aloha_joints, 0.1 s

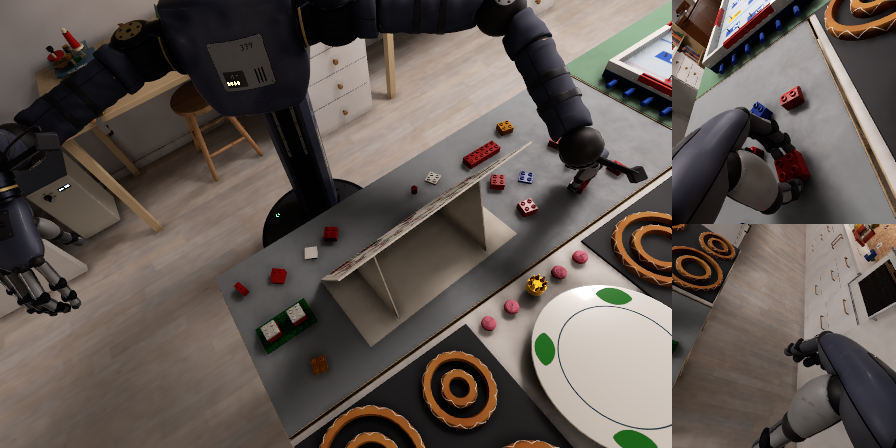R joints 85 44 -53 92 -111 91 -154, 610 -226 334, 0 0 -100, 97 25 0, 96, tips 15 -12 123, 21 106 124, 4 106 125, -13 107 122, -28 104 102. L joints 82 80 -111 66 68 -83 126, 346 732 21, 0 0 -100, 67 -74 0, 26, tips 15 -25 124, 24 -66 125, 6 -67 125, -10 -40 61, -21 -40 56. Torso joints 670. Base. Camera 893 267 796, -55 -12 -83, 4 98 -17
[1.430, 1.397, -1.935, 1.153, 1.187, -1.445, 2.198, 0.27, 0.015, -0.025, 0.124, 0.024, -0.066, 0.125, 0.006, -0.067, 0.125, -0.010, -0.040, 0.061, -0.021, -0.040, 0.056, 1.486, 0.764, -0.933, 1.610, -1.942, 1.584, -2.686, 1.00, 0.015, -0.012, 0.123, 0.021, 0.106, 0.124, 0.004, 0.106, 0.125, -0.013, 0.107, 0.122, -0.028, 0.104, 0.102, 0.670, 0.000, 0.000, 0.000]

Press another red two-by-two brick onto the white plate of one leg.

[1.433, 1.400, -1.932, 1.155, 1.185, -1.450, 2.196, 0.12, 0.017, -0.045, 0.118, 0.023, -0.056, 0.123, 0.006, -0.058, 0.122, -0.010, -0.040, 0.059, -0.021, -0.040, 0.054, 1.486, 0.764, -0.933, 1.611, -1.942, 1.584, -2.686, 1.00, 0.015, -0.012, 0.123, 0.021, 0.106, 0.124, 0.004, 0.106, 0.125, -0.013, 0.107, 0.122, -0.028, 0.104, 0.102, 0.670, 0.000, 0.000, 0.000]
